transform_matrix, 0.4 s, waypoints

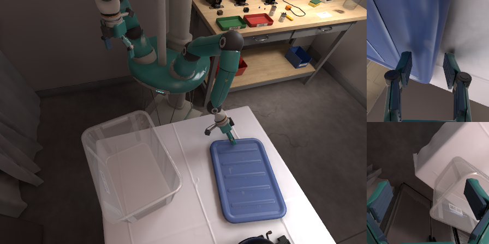R 437 40 429, 0 0 -100, 0 100 0, 96. L 328 585 29, 1 61 -79, -77 -50 -40, 45. Camera 932 544 934, -52 -22 -82, -46 89 6
right matrix: -1.000 -0.001 -0.001 0.437 -0.001 1.000 0.000 0.040 0.001 0.000 -1.000 0.429; gripper: 0.096
left matrix: 0.633 -0.774 0.014 0.328 -0.618 -0.495 0.610 0.585 -0.465 -0.395 -0.792 0.029; gripper: 0.045

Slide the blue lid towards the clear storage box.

right matrix: -1.000 -0.001 -0.001 0.437 -0.001 1.000 0.000 0.041 0.001 0.000 -1.000 0.429
left matrix: 0.638 -0.770 0.009 0.328 -0.616 -0.503 0.606 0.585 -0.462 -0.392 -0.796 0.029; gripper: 0.005
